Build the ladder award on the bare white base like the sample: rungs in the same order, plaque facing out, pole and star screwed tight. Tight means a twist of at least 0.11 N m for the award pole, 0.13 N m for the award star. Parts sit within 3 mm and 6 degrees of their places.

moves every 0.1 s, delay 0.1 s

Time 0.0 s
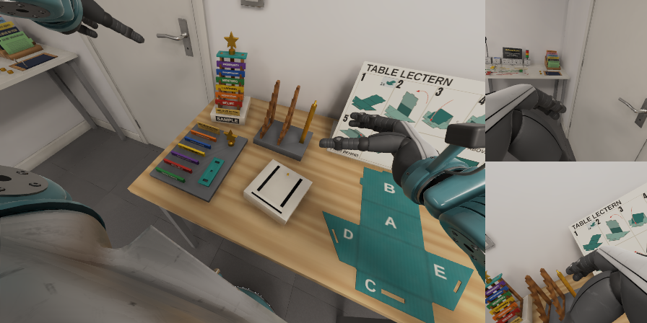C551 R548557316435535567574510567096t515488623i521606624m504606625e603583228 L437531360527565571592504461096t515512623i521394624m504394625e385498280 E531552

hold
R500498500 L500498500
R500492499e502489499 L500493499e498496501
R499485499e503479496 L499485499e497489502
R499479499e502473494 L499479499e497483503
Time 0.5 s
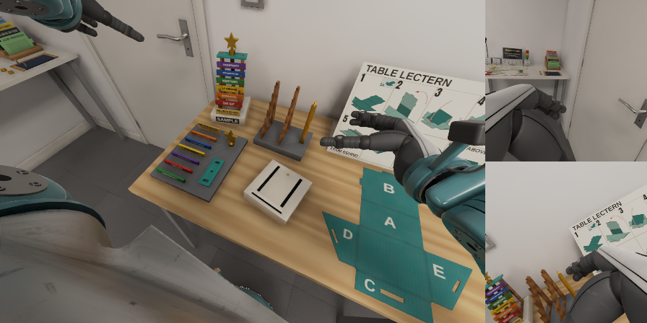C551 R548556317435535567574510567096t515488623i521606624m504606625e604582229 L438531361527565571592504461096t515512623i521394624m504394625e385499281 E531552

R499476499e502471496 L499476499500500500500e498480503
R500473500e502469498 L500473500e498479501
R501474501e502471498 L500474500e499479502
R501477500e500474496 L500477500e499480502
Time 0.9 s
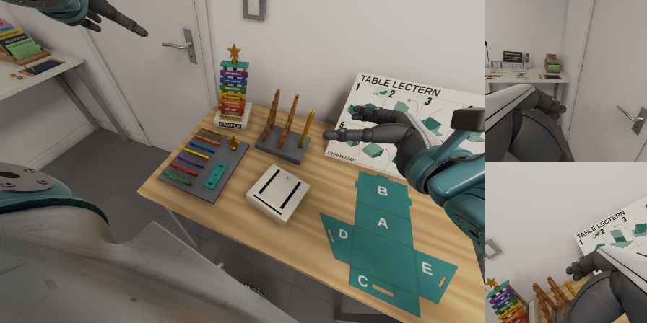C551 R550555320435535567574510567096t515488623i521606624m504606625e606578231 L439529364527565571592504461096t515512623i521394624m504394625e386499285 E531552

R500481500e500477494 L500481500e499480503
R500480500e500476495 L500480500e499480502
R500481500e499477495 L500480500e499480502
R500479500e499476496 L501479500e499479502
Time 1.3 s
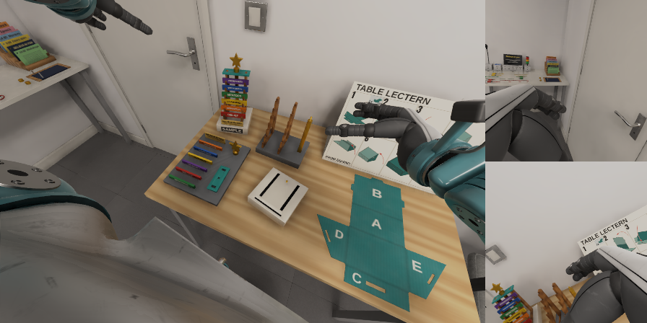C551 R551555322435535567574510567096t515488623i521606624m504606625e608577231 L441529366527565571592504461096t515512623i521394624m504394625e387500289 E531552

R500479500e500476496 L501479501e500479502
R500480500e500477496 L500480501e500480502
R501481501e499477496 L500481501e499480501
R501480501e499477496 L500480500e500479501
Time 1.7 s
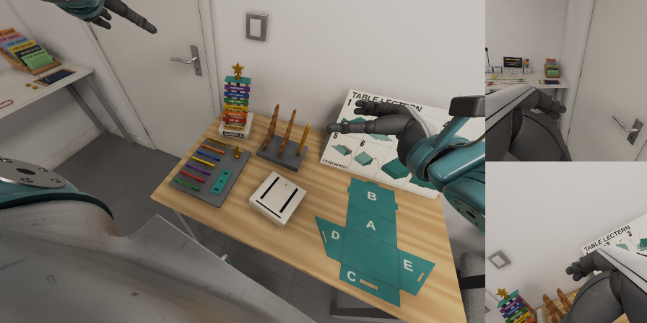C551 R553555324435535567574510567096t515488623i521606624m504606625e609576232 L442530369527565571592504461096t515512623i521394624m504394625e389500292 E531552

R500482500e499478495 L501481500e500479502
R500487500e499481494 L501487501e500482503
Re500489496 Le500490503
hold
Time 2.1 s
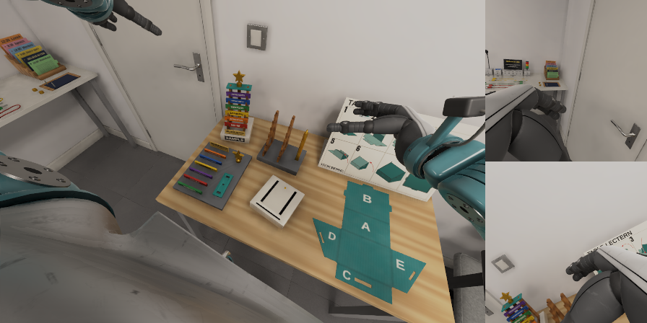C551 R554558326435535567574510567096t515488623i521606624m504606625e609576231 L444532370527564571592504461096t515512623i521394624m504394625e390501294 E531552

L500500500
hold
hold
hold
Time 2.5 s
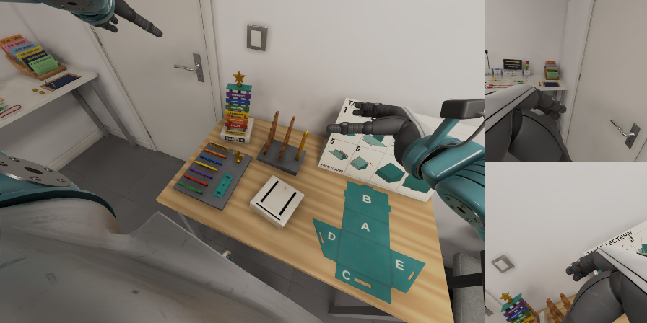C551 R554558326435535567574510567096t515488623i521606624m504606625e609576231 L444532370527565571592504461096t515512623i521394624m504394625e390501294 E531552

B500504503
B502512511
B503524521
B504535530
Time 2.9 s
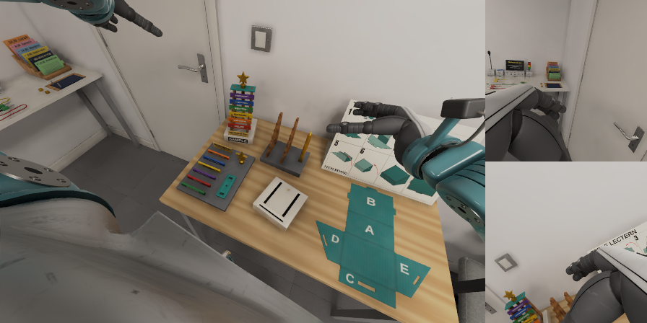C551 R554557326434535567574510567096t515488623i521606624m504606625e608576232 L443531370527564571592504461096t515512623i521394624m504394625e389501295 E531552

B505544538
B505552545
B505558551
B505561554
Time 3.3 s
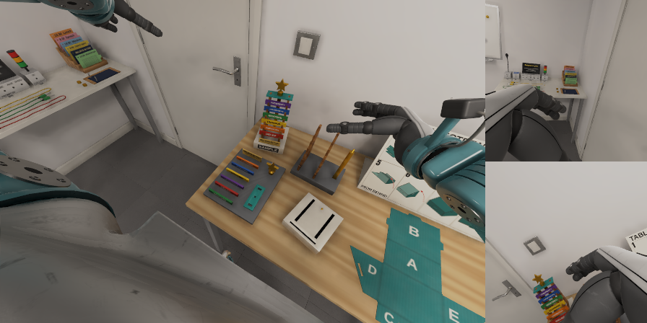C551 R554558326434535567574510567096t515488623i521606624m504606625e609576231 L443532370527564571592504461096t515512623i521394624m504394625e389501294 E531552

B505563555
B505563555
B506561553
B505556550
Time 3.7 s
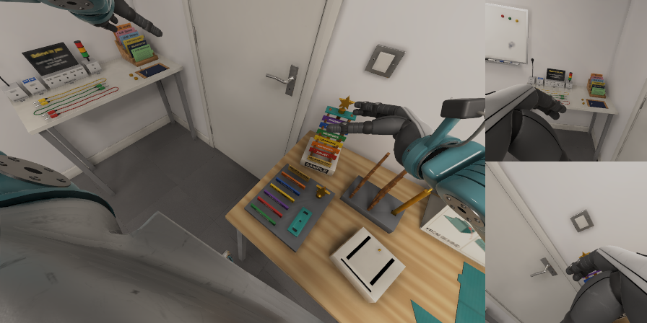C551 R554557326434535567574510567096t515488623i521606624m504606625e610576231 L444532370528565571592504461096t515512623i521394624m504394625e390501294 E531552

B505550544
B504542537
B503533529
B502523521
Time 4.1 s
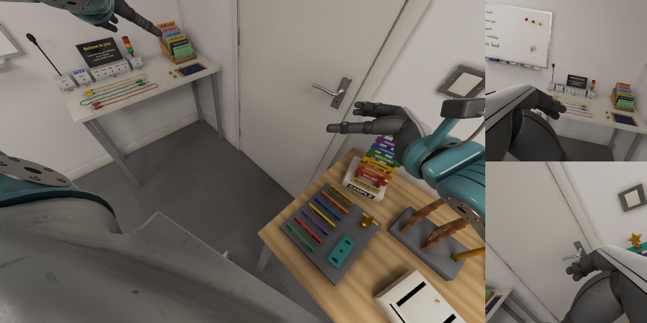C551 R554557326435535567574510567096t515488623i521606624m504606625e610576231 L444532370528565571592504461096t515512623i521394624m504394625e390501293 E531552

B502512511
hold
R503500499
hold
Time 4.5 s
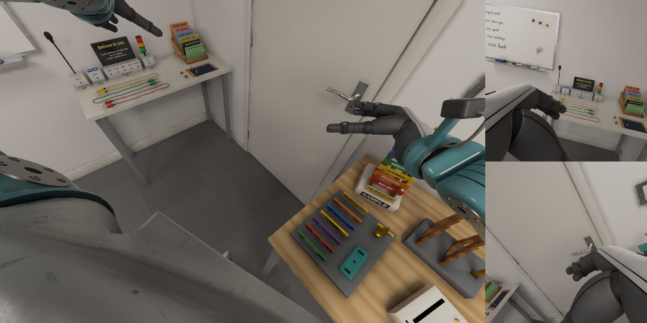C551 R554557326435535567574510567096t515488623i521606624m504606625e609576231 L444532370528565571592504461096t515512623i521394624m504394625e389501294 E531552

hold
hold
hold
hold
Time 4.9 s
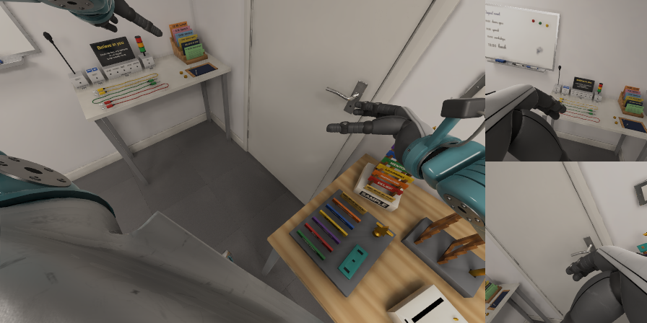C551 R554557326435535567574510567096t515488623i521606624m504606625e609576231 L444532370527565571592504461096t515512623i521394624m504394625e390501294 E531552

E498500
E485500
E460500
E428499
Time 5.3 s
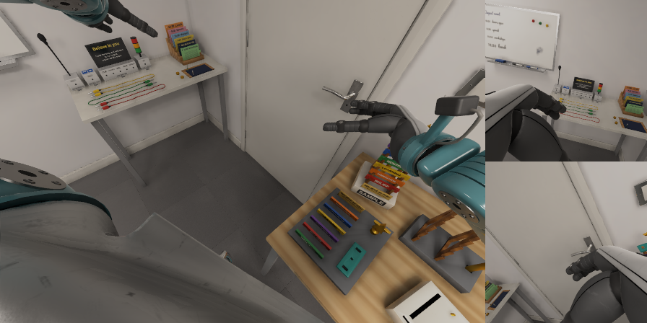C551 R548557329430535563569510571096t515488623i521606624m504606625e609576238 L435532366523565573594504467096t515512623i521394624m504394625e386501287 E528552

E396499
E372498
E357498
E352498
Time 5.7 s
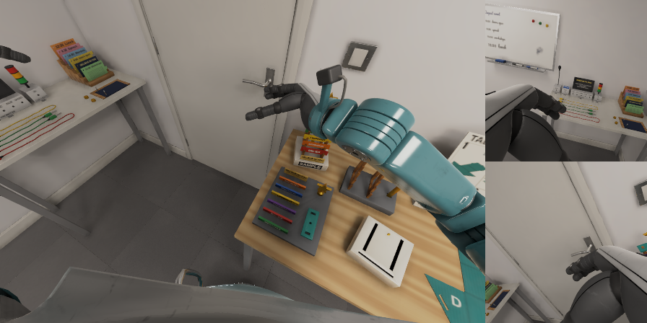C550 R494558340409535520525510596096t515488623i521606624m504606625e592576291 L378532317484565575598504517096t515512623i521394624m504394625e374501223 E498551

E358499
E374499
E400499
E434499
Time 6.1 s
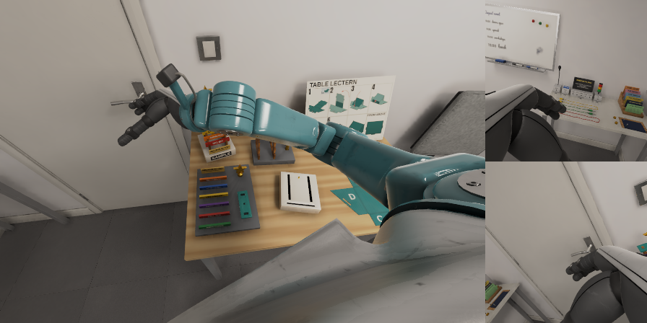C550 R437558319412535467469510594096t515488623i521606624m504606625e546576331 L352532236446565554573504568096t515512623i521394624m504394625e399501156 E465551

hold
hold
hold
hold
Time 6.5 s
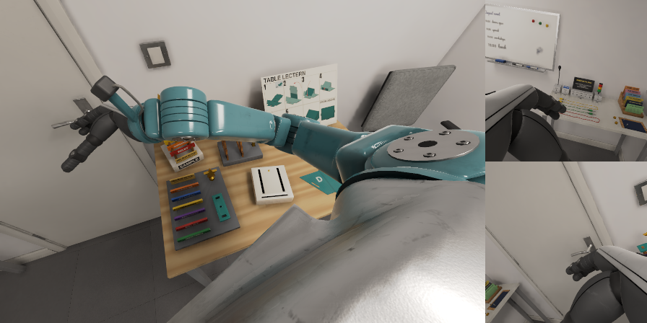C550 R427558310417535457458510590096t515488623i521606624m504606625e533576336 L352532218440565547564504577096t515512623i521394624m504394625e409501144 E458551

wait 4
R500501499499499500500
R501502498497498499500
R502504497495497499500
R503505495493496499500
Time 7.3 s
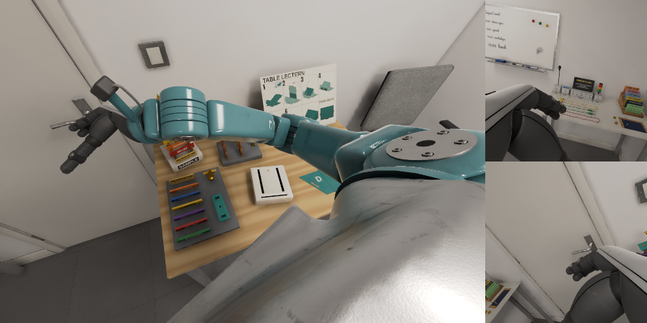C550 R427558310418534454456513589096t515488623i521606624m504606625e534577336 L352532218440565547564504577096t515512623i521394624m504394625e409501144 E458551

R504506494491496499500
R505505493488495499500
R506505491486493499500
R507504490483492499500
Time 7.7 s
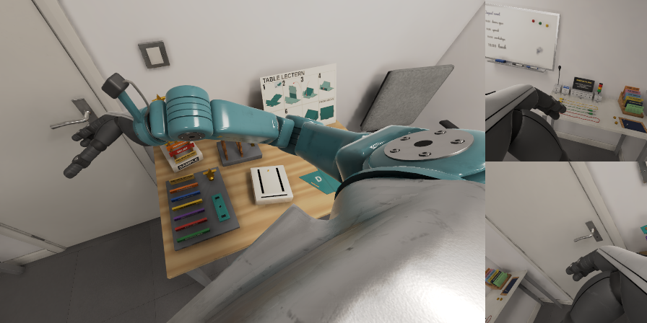C550 R429560307422528444450527582096t515488623i521606624m504606625e538578336 L352532218440565547564504577096t515512623i521394624m504394625e409501144 E458551

R508502491481493499500
R510499492479493500500
R512496492477493501500
R513492494475493502500
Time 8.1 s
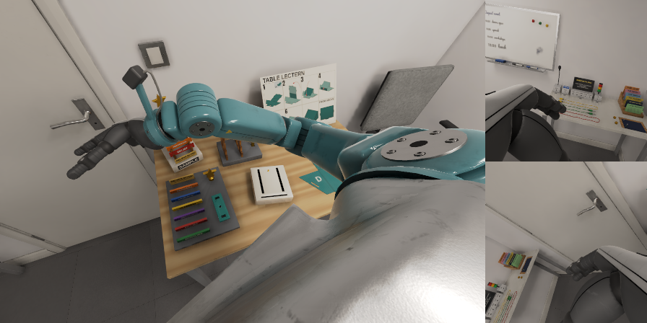C550 R433560302429509430442549565096t515488623i521606624m504606625e544580335 L352532218440565547564504577096t515512623i521394624m504394625e409501144 E458551

R514488497472494502500
R515484502470495503500
R515480507468496504500
R515478513466498505500e520504495
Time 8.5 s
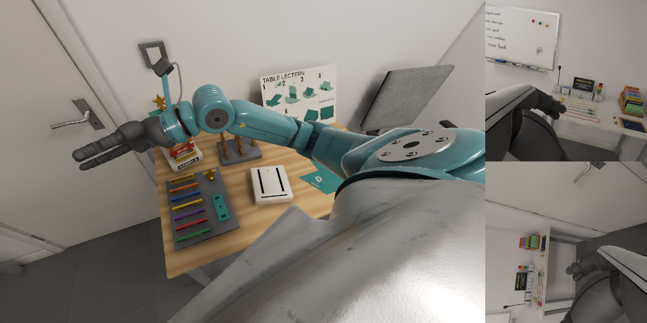C550 R439553301435476428435567535096t515488623i521606624m504606625e552582333 L352532218440565547564504577096t515512623i521394624m504394625e409501144 E458551

R516476520465500505500e522502495
R517475529464502505500e522501495
R518476536463503505500e522500494
R518479543462505505500e522500494
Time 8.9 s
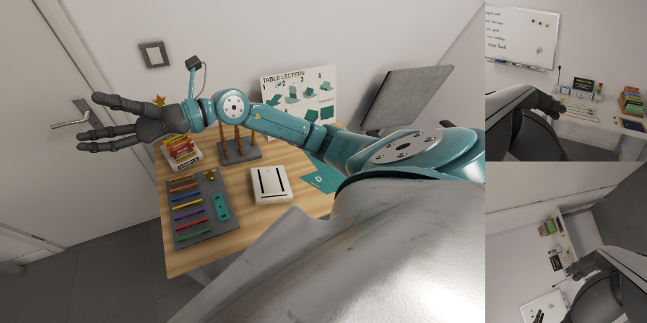C550 R447541312438438452430571499096t515488623i521606624m504606625e561582331 L352532218440564547564504577096t515512623i521394624m504394625e409501144 E458551

R518483551461508505500e522498494
R519488556460509505500e522498494
R521494560461510504500e521497494
R523502562461512502500e521496494
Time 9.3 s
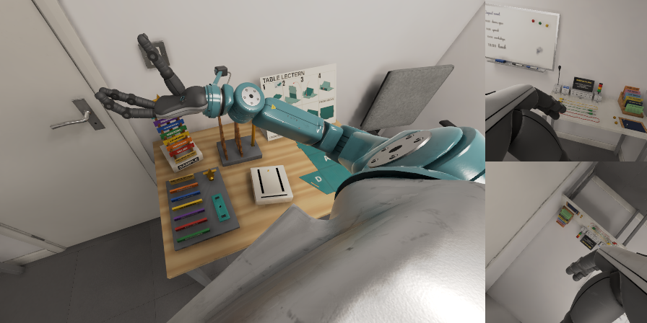C550 R455533337441419501423556470096t515488623i521606624m504606625e571581328 L352532218440565547564504577096t515512623i521394624m504394625e409501144 E458551

R524510562461513501500e521494494
R525517560462513501500
R526523556463513500500
R527528551463512499500e518491495
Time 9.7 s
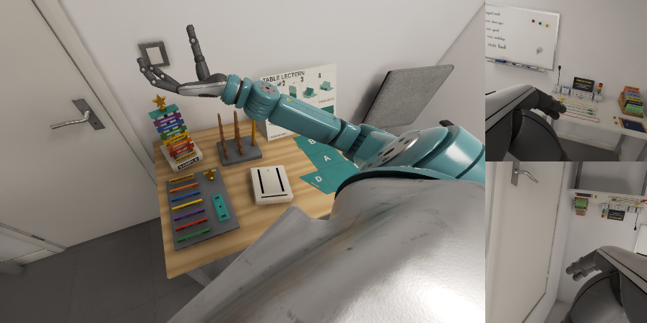C550 R466539365448435555415534460096t515488623i521606624m504606625e580578326 L352532218440564547564504577096t515512623i521394624m504394625e409501144 E458551

R528533545465512497500e517491495
R527537537466512496500e515491496
R526538529467511496500e514491497
R526537523468509496500e513490497
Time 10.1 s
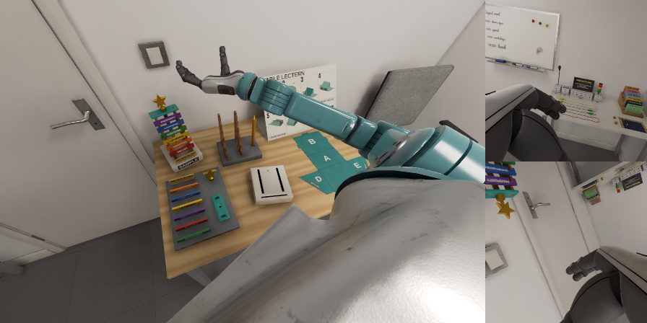C550 R479555384459474587409517462096t515488623i521606624m504606625e586573324 L352532218440565547564504577096t515512623i521394624m504394625e409501144 E458551

R525537516470508496500e512490497
R523535509472508495500e510490498
R520533504474507495500e509491498
R518530500476505496500e508491499
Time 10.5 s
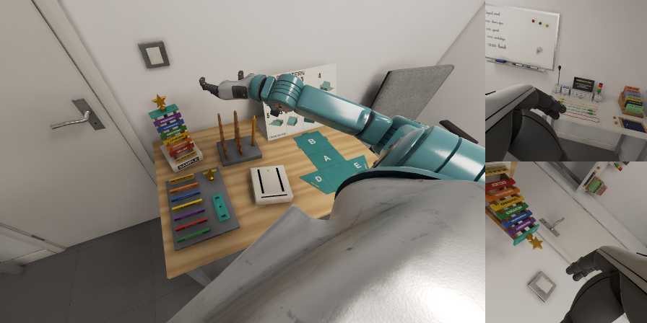C550 R489573391469516594406508468096t515488623i521606624m504606625e591569323 L352532218440564547564504577096t515512623i521394624m504394625e409501144 E458551

R517526496478504496500e507491499
R515522494480503496500e506492499
R513518492482502496500e505493499
R511516492484502497500e504494500
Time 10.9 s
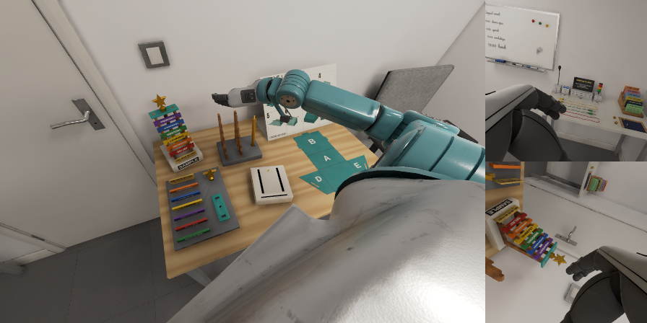C550 R497585388476546585404503471096t515488623i521606624m504606625e594566323 L352532218440564547564504577096t515512623i521394624m504394625e409501144 E458551

R509513492487502497500e504494500
R507510493489501497500e503495500
R505507494491500498500
R503505495494500499500
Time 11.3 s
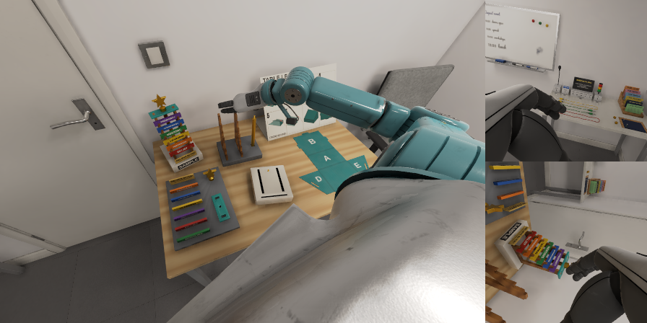C550 R500590385479562575404502472096t515488623i521606624m504606625e595563323 L352532218440564547564504577096t515512623i521394624m504394625e409501144 E458551

R502503497
R501500499499500500500
hold
hold
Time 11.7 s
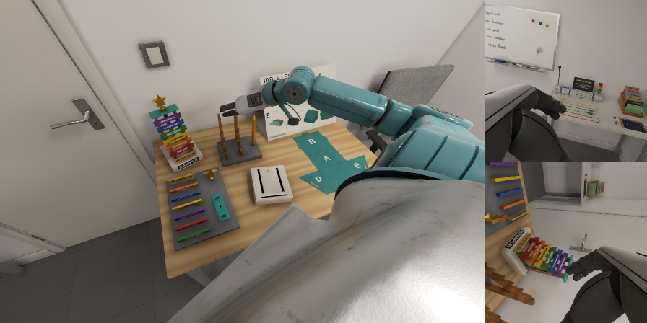C550 R501591383480566573404501472096t515488623i521606624m504606625e596563323 L352532218440565547564504577096t515512623i521394624m504394625e409501144 E458551

hold
R499507504498500499500t500505501i500495501m500495500
R499513507496500499500t500510501i500490501m500489500
R498515509496500499500t500511501i500488501m500488500
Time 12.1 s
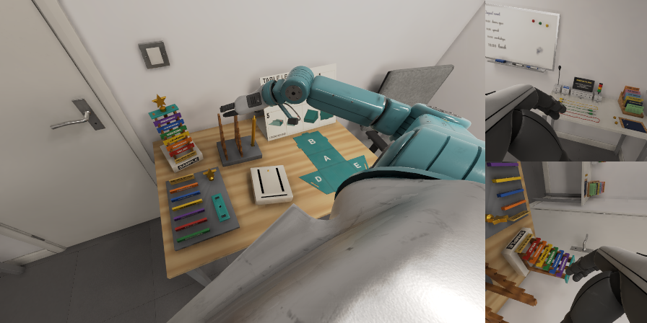C550 R501594385480568571404501472092t515493624i521600625m504601625e594563324 L352532218440565547564504577096t515512623i521394624m504394625e409501144 E458551

R498516509496500499500t500513500i500488500m500488500
R499516509495500499500t500512500i500489500m500488500
R499515508495500499500t500512500i500489500m500488500
R498515509495500499500t500513500i500489500m500488500
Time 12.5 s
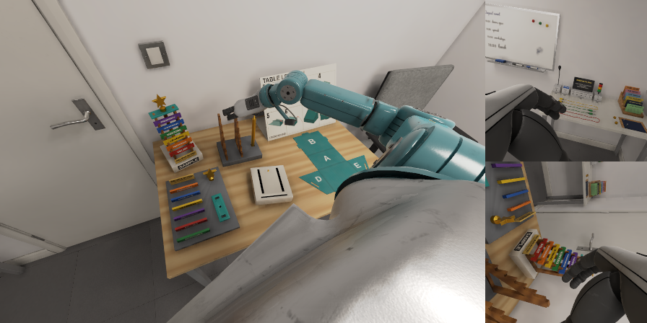C550 R500601389481573566404501472062t515508624i521585626m504585625e591566325 L352532218440565547564504577096t515512623i521394624m504394625e409501144 E458551

R498516509495501499500t500512500i500489500m500488500
R499516509496501499500t500510500i500488500m500488500
R499515509496500498500t500509500i500494500m500495500
R499515509496500498500t500502500i500494500m500495500
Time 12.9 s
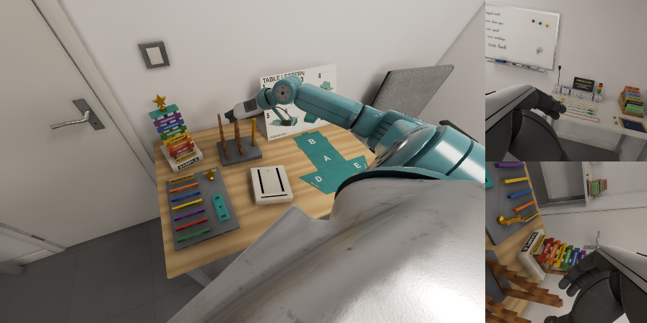C550 R500608392483577561404501473035t515521625i521571626m504572625e586570327 L352532218440565547564504577096t515512623i521394624m504394625e409501144 E458551

R498515509495500499500t500503500m500497500
R499516509495500499500t500503499i500496499
R499515509495500499500t501516496i500489497m500495498
R499516508496500499500t500502500i500499500m500499500
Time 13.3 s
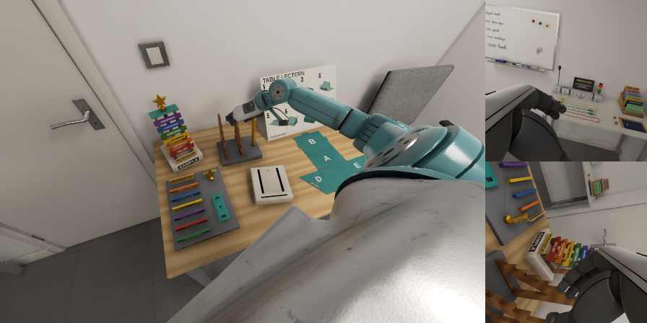C550 R499615396484582555404500472024t515528623i521565624m504568625e580574329 L352532218440565547564504577096t515512623i521394624m504394625e409501144 E458551

R498515509496500499500t501508498i500495499m500496499
R498516509496500498500t499494502i500506501m500502501
R499515509495500498500
R499514508496500499500i500505501
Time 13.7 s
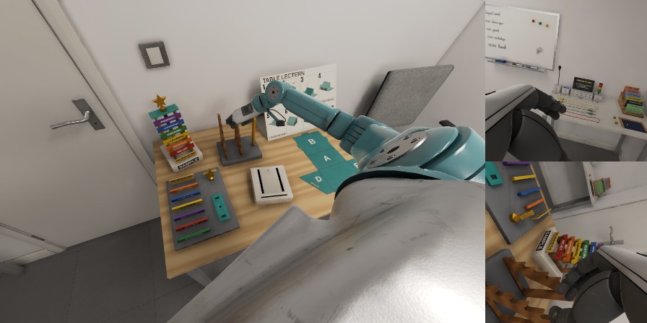C550 R499622400486586550404500472024t515528624i521566625m504568625e573576331 L352532218440565547564504577096t515512623i521394624m504394625e409501144 E458551

R499512507497500499500
R499508505498501499500
Rt500499500
R500500500500500500500
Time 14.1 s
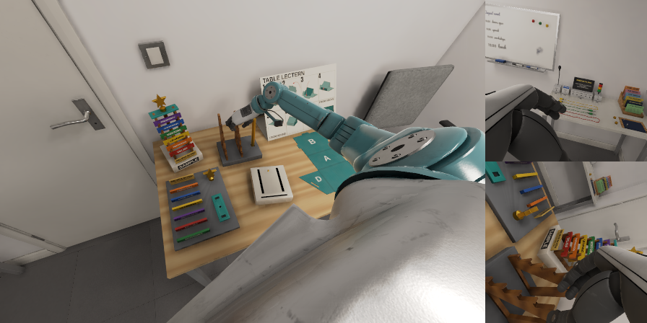C550 R498625401487587547404500473028t515526624i521568625m504569625e569577332 L352532218440565547564504577096t515512623i521394624m504394625e409501144 E458551

hold
hold
R500507504t500503500i500498500m500497500
R499514507t500505500i500495500m500495500
R497517509m500495500
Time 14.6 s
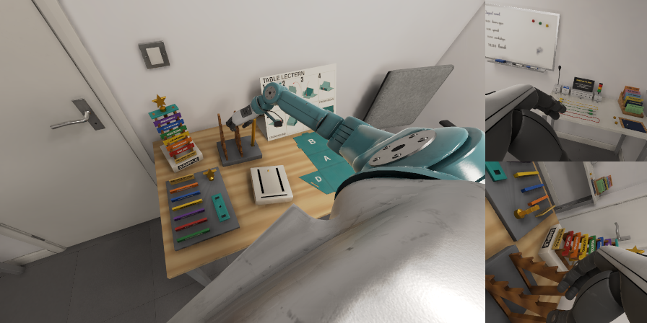C550 R498628403487587547404500472023t515528624i521566625m504566625e567578332 L352532218440565547564504577096t515512623i521394624m504394625e409501144 E458551

R497516509i500499500m500499500
R497515508t501506498i500497499m500498499
R498513507t500501500i500499500m500499500
R499508504t500504499i500496499m500498499
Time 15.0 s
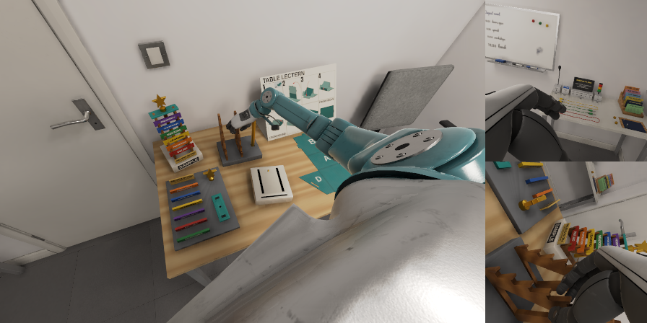C550 R497634406487587547404500472015t515533624i521563625m504563625e560580333 L352532218440565547564504577096t515512623i521394624m504394625e409501144 E458551

R500503501t501506498i500495499m500497499
Rt500498500i500500501m500500501
Rt500498501i500501501m500499501
R500500500500500501500t499499502i500498501m500496501
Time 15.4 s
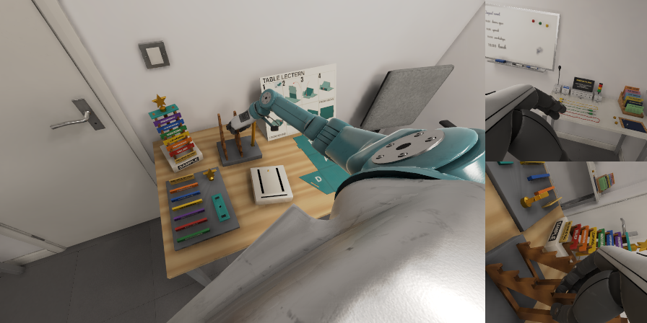C550 R497635407487587547404500472013t515533623i521561625m504562625e560580333 L352532218440565547564504577096t515512623i521394624m504394625e409501144 E458551

Ri500495500m500495500
Rt500504500i500494500m500494500
Rt500506500i500494500m500494500
Ri500494500m500494500
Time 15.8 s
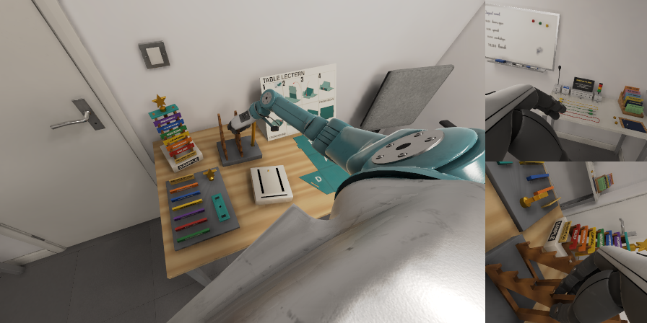C550 R497635407486587547404499472005t515535625i521556626m504556626e560580333 L352532218440565547564504577096t515512623i521394624m504394625e409501144 E458551

Rt500503499i500498499m500499499
Rt501507497i500496498m500499498
Rt501512496i499495497m500498498
Ri499494497m500497498
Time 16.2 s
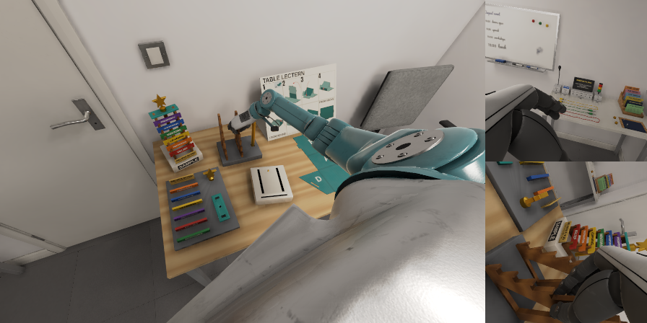C550 R497635407486587547404499472004t515536624i521555626m504556626e560580333 L352532218440565547564504577096t515512623i521394624m504394625e409501144 E458551

Rt501511496i499492497m500495498
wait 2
R500491501
R500482501
R500478500
